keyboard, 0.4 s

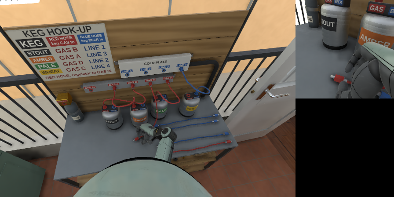R -59 921 401, -46 87 -16, -45 -7 89, 14, tips 22 33 129, 23 80 130, 8 52 89, -13 48 80. Base. Camera 953, 0 78 63, 100 0 0

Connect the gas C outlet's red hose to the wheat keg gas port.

> a17 f28 w4
